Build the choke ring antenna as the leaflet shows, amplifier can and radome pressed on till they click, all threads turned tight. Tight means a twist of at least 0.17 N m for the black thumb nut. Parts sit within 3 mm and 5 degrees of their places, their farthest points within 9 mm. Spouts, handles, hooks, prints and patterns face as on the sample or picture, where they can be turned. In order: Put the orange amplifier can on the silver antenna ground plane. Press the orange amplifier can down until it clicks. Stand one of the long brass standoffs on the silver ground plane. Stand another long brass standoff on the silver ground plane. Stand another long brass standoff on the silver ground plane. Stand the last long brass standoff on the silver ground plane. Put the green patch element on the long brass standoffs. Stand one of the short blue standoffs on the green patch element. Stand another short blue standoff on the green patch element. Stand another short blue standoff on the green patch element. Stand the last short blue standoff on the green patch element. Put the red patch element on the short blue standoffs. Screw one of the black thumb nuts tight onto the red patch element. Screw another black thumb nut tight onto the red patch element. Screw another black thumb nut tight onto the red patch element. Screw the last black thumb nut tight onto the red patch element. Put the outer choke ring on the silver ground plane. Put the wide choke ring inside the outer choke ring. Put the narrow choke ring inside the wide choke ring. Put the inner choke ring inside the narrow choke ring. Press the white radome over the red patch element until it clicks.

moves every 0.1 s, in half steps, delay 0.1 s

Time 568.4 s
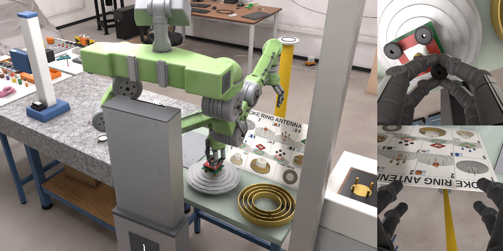C530 R586697646500600500412500547100t518442646i518558647m482558647r482442647e549657582 L522749596499600500548500412000t518504647i518493647m482494647r482506647e447698584

L498514500500500498500
L498510500
Lt500494497i500509496m500510496r500490496
hold
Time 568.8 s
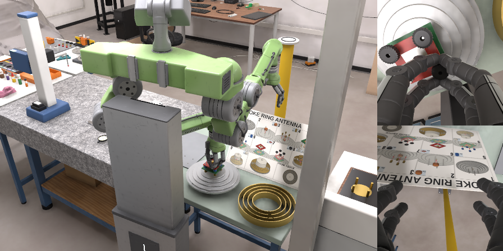C530 R586697646500600500412500547100t518442646i518558647m482558647r482442647e549657582 L522751596500600500548500412000t518504647i518493647m482494647r482506647e446700584

hold
Lt500488494i500517491m500518491r500482491
L496500499500504500500t500482490i500526485m500527484r500473484
L496500499500510500500t500483490i500525486m500525485r500474485
L498498500500522500500m500525485
L498498500500558500500t500482490i500526485m500526484r500473484
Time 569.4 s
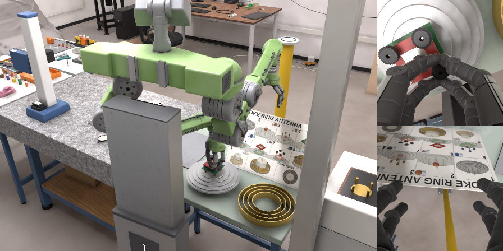C530 R586697646500600500412500547100t518442646i518558647m482558647r482442647e549657582 L522752596500600500545500411000t519504646i518494646m482495646r482505647e446700584

L499498498500594500500t500483491i500524486m500525485r500474485
Re501500502 L498498500500614500500t500482490i500526485m500526484r500473483e506524501
L498498500500620500500t499482489i500527483m500529481r500470481
L496500499500620498500t499479487i500530480m500532478r500467478
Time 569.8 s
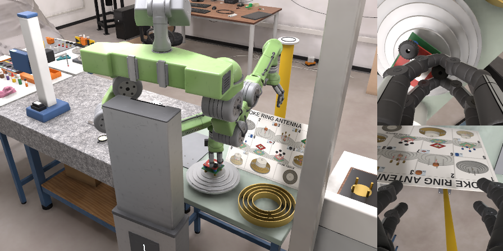C530 R586697646500600500412500547100t518442646i518558647m482558647r482442647e549657582 L522752596500600500501500400000t519502646i518495645m482495646r482505647e447702584

L497500497500620498500t499479486i500531479m500533477r500466476
L497498497500620500500
Re501500502 L498498500500622500500e510524502
L498498500500622500500r500466477
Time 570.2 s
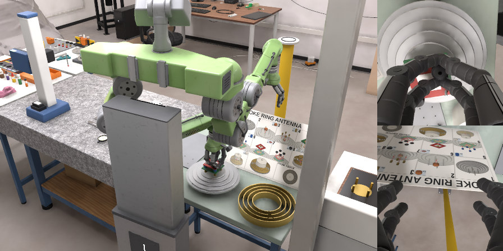C530 R586697646500600500412500547100t518442646i518558647m482558647r482442647e549657582 L522752596500600500419500441000t519502645i518494646m482495646r482505646e447706584

L498498500500620500500
L496498499500618500500
L498498500500618500500e504504501
L498498500500620500500
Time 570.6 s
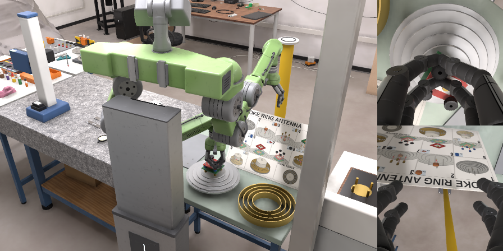C530 R586697646500600500412500547100t518442646i518558647m482558647r482442647e549657582 L522752596500600500402500522000t519502645i518494646m482495646r482505646e449711584

L499500498500620500500e504500501
L498498500500620500500
L496498499500620500500t500479487
L496500499500620500500
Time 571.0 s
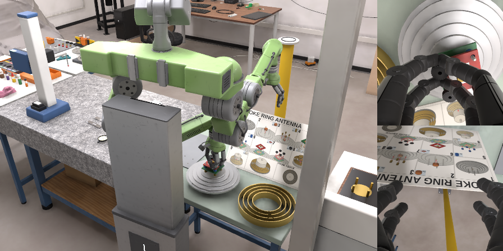C530 R586697646500600500412500547100t518442646i518558647m482558647r482442647e549656582 L522752596500600500452500588000t519502645i518494646m482495646r482505646e449711584

L499500498500620498500
L497498497500620500500i500534478
L497498497500622500500
L496500499500620500500
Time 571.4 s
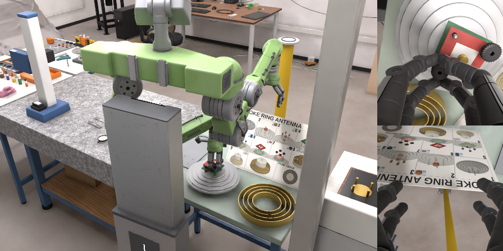C530 R586697646500600500412500547100t518442646i518558647m482558647r482442647e549656582 L522752596500600500534500594000t519502645i518493646m482496646r482505646e450714585

L496498499500620498500
L496498499500620498500
L496500499500620500500
L498498500500620500500
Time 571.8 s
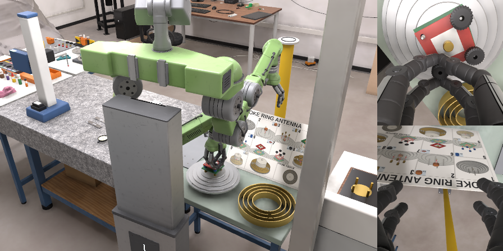C530 R586697646500600500412500547100t518442646i518558647m482558647r482442647e549656582 L522752596500600500593500537000t519502645i518493646m482496646r482505646e451717585

L496498499500618500500
L496498499500618500500
L496498499500612500500
L498500500500574498500
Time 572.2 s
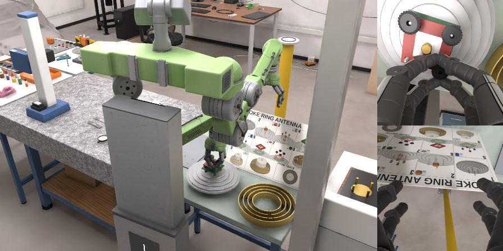C530 R586697646500600500412500547100t518442646i518558647m482558647r482442647e549656582 L522752596500600499594500465000t519501645i518493647m482496646r482505646e451717585

L498500500500530498500
Lt499482489i500532480m500529481r500470481
L499498498t499486492i500526485m500523486r500476486
L499498498500500500500
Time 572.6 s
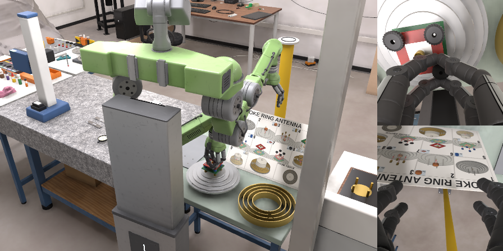C530 R586697646500600500412500547100t518442646i518558647m482558647r482442647e549656582 L522752596500600500570500429000t519501645i518492647m482497645r482504646e451717585

hold
Lm500524486r500475485
Lm500523486
L499500498500498500500t499492495i500520489m500516491r500482490
L499500498500488500500t499503500i500506496m500502498r500497497
L499500498500448500500t499511501i500496499m500491501r500508500
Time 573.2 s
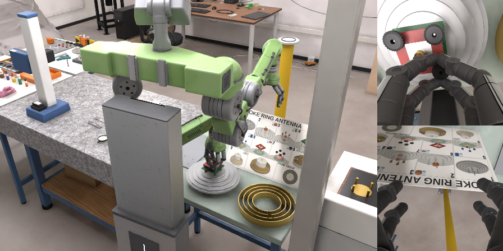C530 R586697646500600500412500547100t518442646i518558647m482558647r482442647e549656582 L522752596500600500570500429000t519502645i518492647m482497645r482504646e451717585

L499498498500406500500i500494500m500490502r500510501
L499498498500380500500m500489502r500511502
L498498500500376500500t500503501m500495501r500505501
L498500500500376500500i500499500
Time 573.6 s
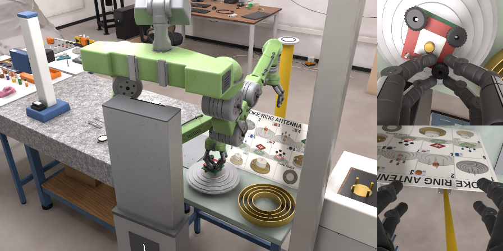C530 R586697646500600500412500547100t518442646i518558647m482558647r482442647e549656582 L522752596500600499597500477008t518512646i518488646m482488647r482512647e450714585

L498500500502376500500
L496500499502374500500m500501500
L498498500500376500500
L498498500500376500500
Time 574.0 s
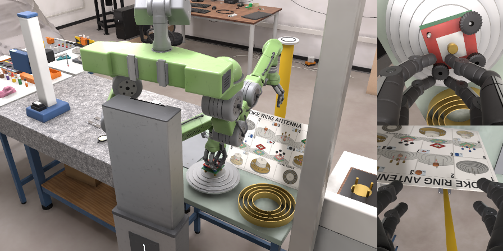C530 R586697646500600500412500547100t518442646i518558647m482558647r482442647e549656582 L522752596500600500573500569010t518513647i518487646m482486647r482514647e449710584

L496500499500376500500
L496500499500376498500
L498498500500376500500
L498498500500374500500
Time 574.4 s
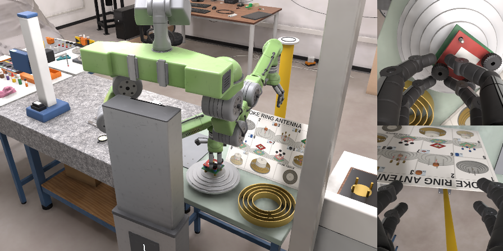C530 R586697646500600500412500547100t518442646i518558647m482558647r482442647e549656582 L522752596500600500505500600010t518513647i518487646m482487647r482514647e447705584

L499498498500374500500
L499500498500376500500
L499498498500376500500
L498498500500374500500
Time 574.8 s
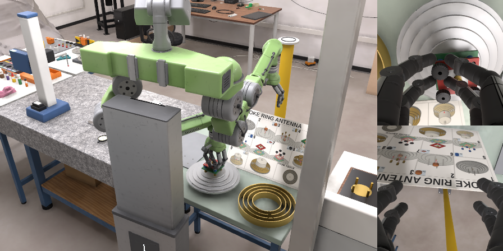C530 R586697646500600500412500547100t518442646i518558647m482558647r482442647e549656582 L522752596500600500426500567010t518513647i518487646m482487647r482513647e446700584

L496500499500376500500e498488500
L498500500500376498500e500498500
L498500500500374500500e500502500
L498498500500376500500e502500500
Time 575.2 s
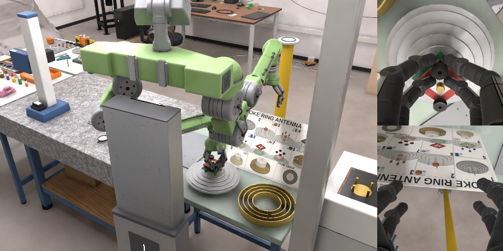C530 R586697646500600500412500547100t518442646i518558647m482558647r482442647e549656582 L522752596500600500403500475010t518513647i518487646m482487647r482513647e446697584

L499498498500376500500e502500500
L499498498500374500500e500502500
L496500499500374500500e500502500
L496500499500376500500m500499500e500502500
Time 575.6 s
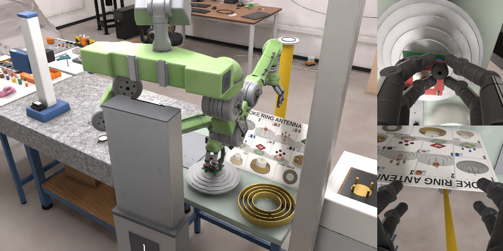C530 R586697646500600500412500547100t518442646i518558647m482558647r482442647e549656582 L522751596500600500448500415010t518513647i518487646m482488647r482513647e446697584

L498500500502376500500
Re501498502 L498498500502376500500e502500500
L499498498500382500500
L499498498500424498500
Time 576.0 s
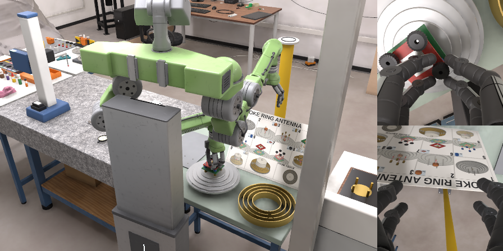C530 R586697646500600500412500547100t518442646i518558647m482558647r482442647e549656582 L522751596500600500542500409010t518513647i518487646m482487647r482513647e446697584

L498500500500468500500
L498498500
hold
Lt500497500i500502500m500503500r500497500
